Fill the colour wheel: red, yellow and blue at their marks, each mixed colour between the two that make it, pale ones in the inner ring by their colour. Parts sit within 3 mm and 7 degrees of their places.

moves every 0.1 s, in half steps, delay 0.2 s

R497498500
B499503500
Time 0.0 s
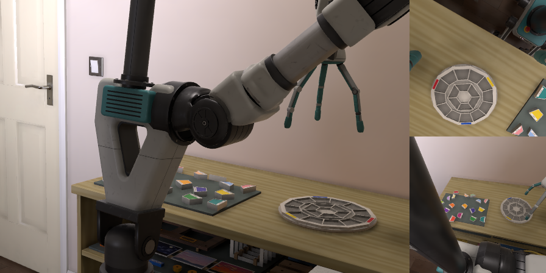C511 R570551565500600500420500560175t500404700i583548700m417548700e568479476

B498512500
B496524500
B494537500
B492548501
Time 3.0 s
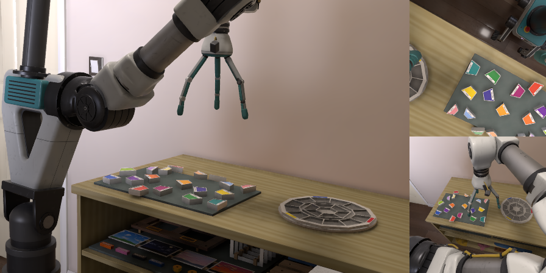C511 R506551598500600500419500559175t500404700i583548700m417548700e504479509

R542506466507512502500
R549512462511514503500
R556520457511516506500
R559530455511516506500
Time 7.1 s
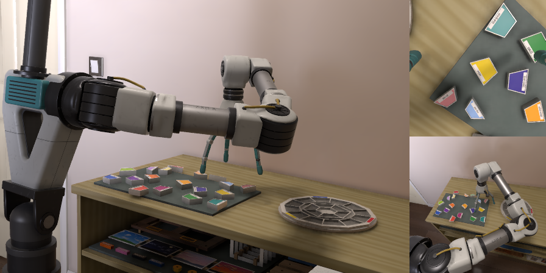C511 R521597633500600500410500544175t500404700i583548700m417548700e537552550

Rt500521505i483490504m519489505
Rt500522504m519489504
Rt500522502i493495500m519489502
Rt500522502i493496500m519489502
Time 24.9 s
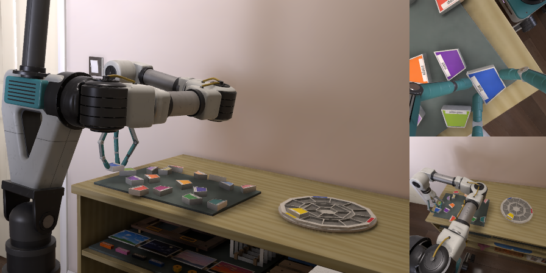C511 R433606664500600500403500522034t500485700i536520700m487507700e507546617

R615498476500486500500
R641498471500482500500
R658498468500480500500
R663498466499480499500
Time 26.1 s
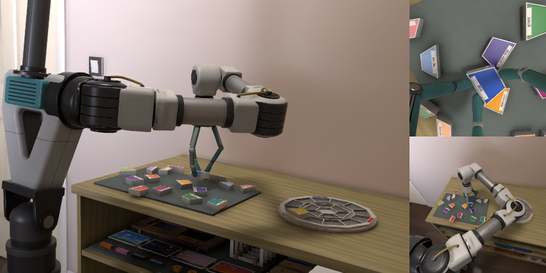C511 R503606650500600500400500494034t500485700i536520700m487507700e535547570

R666496466501478499500
R665496467500480497500
R666496466500480497500
R665496464500480497500
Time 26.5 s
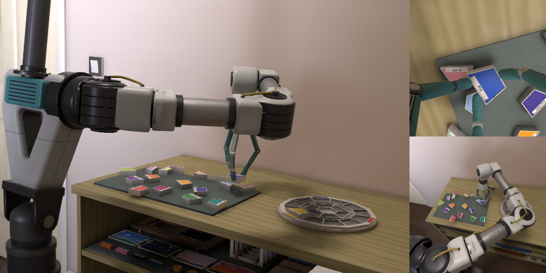C511 R531606644499600500402499481034t500485700i536520700m487507700e537545557

R665496464500480497500
R665498464500480497500
R662502467500480497500
R652506468500480497500
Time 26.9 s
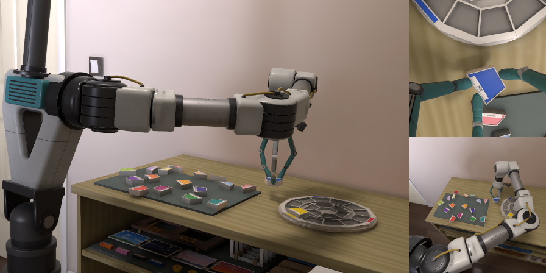C511 R559606638499600500405499470034t500485700i536520700m487507700e537545553

R629510473500482497500
R601512478500486497500
R564510486
R531508492500496497500
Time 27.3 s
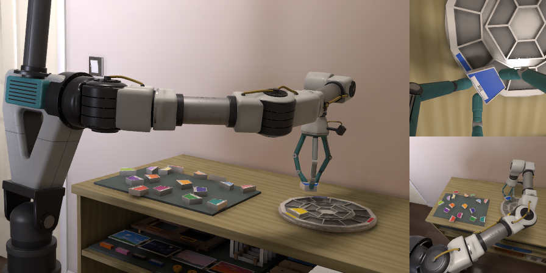C511 R585607633499600500408499460034t500485700i536520700m487507700e537543557

R510502496500498497500
hold
hold
hold
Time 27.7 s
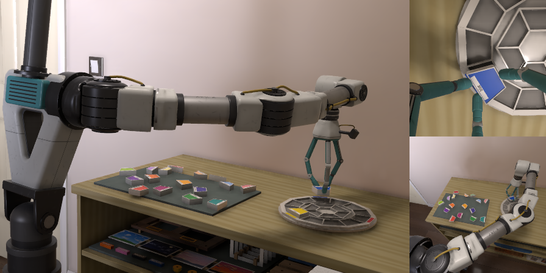C511 R591609632500600500409500458034t500485700i536520700m487507700e537543560

R496504501
R494512500
R494522500
R496528498
R496526498
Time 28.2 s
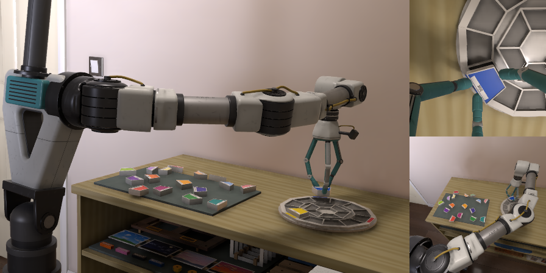C511 R591610632500600500409500458034t500485700i536520700m487507700e537544560

R496520498
R497510500
hold
hold
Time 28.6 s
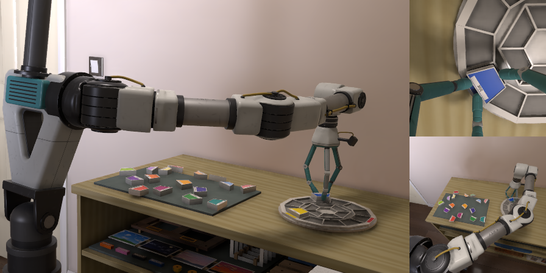C511 R591615632500600500409500458034t500485700i536520700m487507700e537546560

hold
Rt500495500i505503500m495503500
Rt500496499i508505500m496502499
Ri508505500
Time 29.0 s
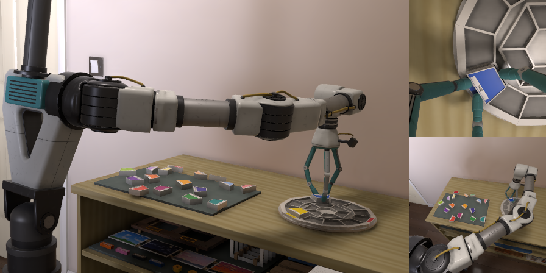C511 R591616632500600500409500458036t500484700i537520700m487507700e537546560

Rt500496500i504502500m496503500
Ri499500500
Ri497499500
hold
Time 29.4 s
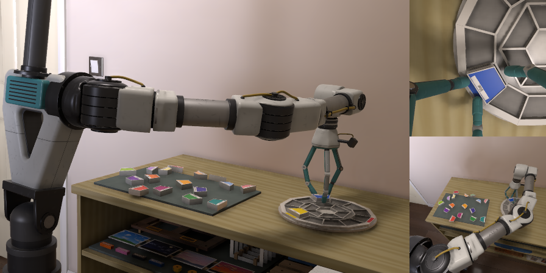C511 R591616632500600500409500458048t500479699i544524700m482510699e537546560

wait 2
R496490498t500501500
R494480500
R490466504
R480456511
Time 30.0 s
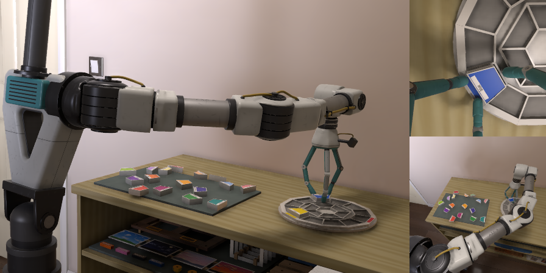C511 R591615632500600500409500458049t500478700i541524700m481511700e537546560

R455454529499502501500
R428456549497504503500
R396468574494506503500
R375478589494506503500e490492554
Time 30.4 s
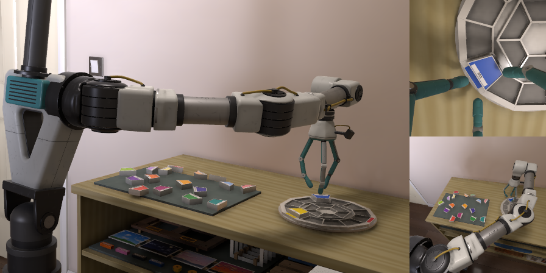C511 R587609635500600500409500458048t500478699i541524700m481511700e537544560

R362488599494508503500
R356492601493508504500
R355496603493510504500
R355498603493510504500
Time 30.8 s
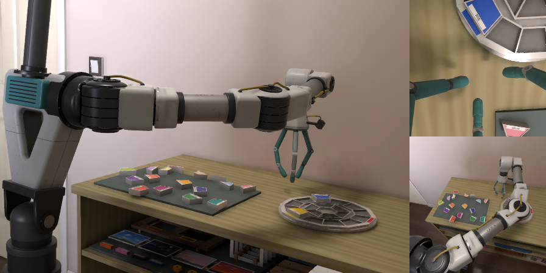C511 R567606649498600496408497462048t500478699i541524700m481511700e535542567

R356498601493510504500
R355498603493508504500
R355498603493508504500
R355498603493508504500
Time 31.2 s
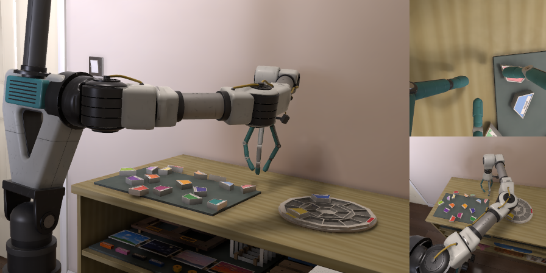C511 R541606668496600492406493468048t500478699i541524700m481511700e529543587

R356498601493510504500
R358498603494510503500
R358498603494510503500
R356500601494508503500
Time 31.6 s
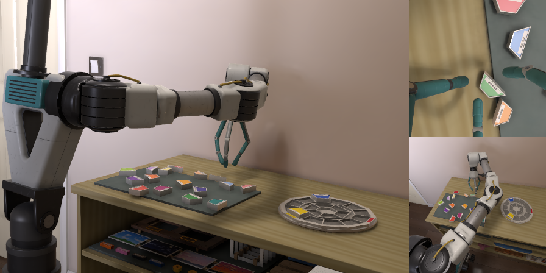C511 R520606683493599488404490472048t500478699i541524700m481511700e521543601

R358506600494508503500
R363514594494508503500
R384520581496508501500
R408522563496506501500
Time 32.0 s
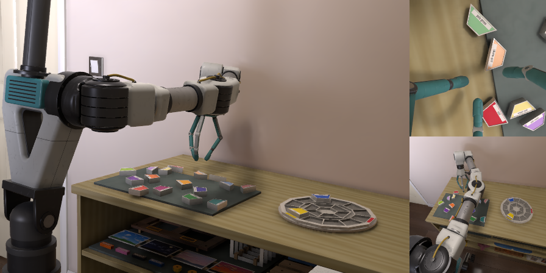C511 R496607700491598484403487478048t500478699i541524700m481511700e504542620

R443520538
R468514519
R489508505
hold
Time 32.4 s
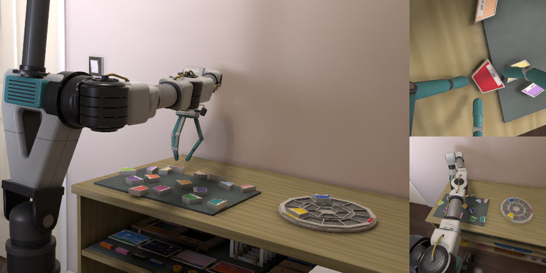C511 R482610710489598482403486481048t500478699i541524700m481511700e484542633

hold
hold
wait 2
R496498496
R494498494
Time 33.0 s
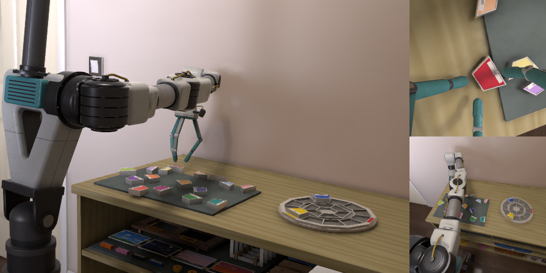C511 R481611711489598482403486481048t500478699i541524700m481511700e482543634

hold
hold
hold
R496506496501496501500
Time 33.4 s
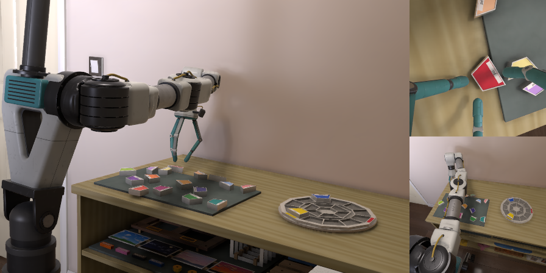C511 R481611711489598482403486481048t500478699i541524700m481511700e483543634

R496514493501494504500
R495526491501494504500
R495530491
R493528493
R493522493
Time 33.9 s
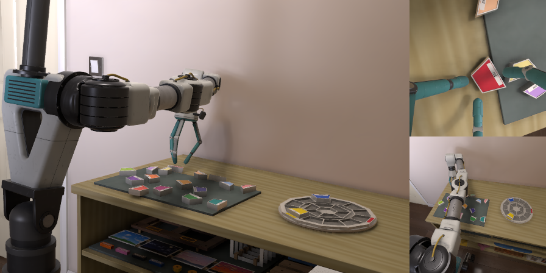C511 R481614710488598482404484479048t500478699i541524700m481511700e484544633

R494514494
hold
hold
hold
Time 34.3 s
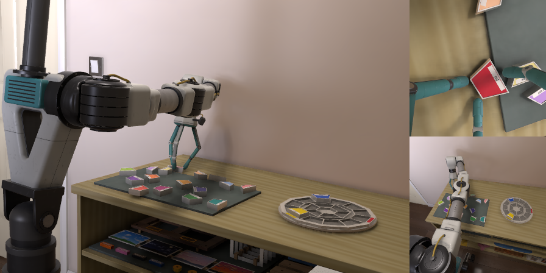C511 R480618709488598482404484478048t500478699i541524700m481511700e486547632

Rt500506500i493496500m505497500
hold
Rt500505500i495497500m505497500
Rt500502500i497499500
Rt500503500i496498499m503499500
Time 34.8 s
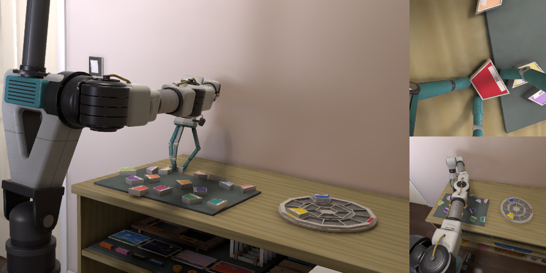C511 R480618709488598482404484478039t500483700i537521700m484509700e486547632

Rt500504500i494497499m504498500
Rt500504499m505498499
Ri493496499
Rt500502498i493495499m504500498
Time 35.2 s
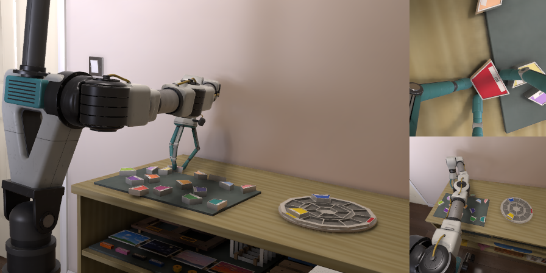C511 R480618709488598482404484478035t500485700i536521700m487507700e486547632

Rt500501498i492494499m503501498
hold
hold
hold
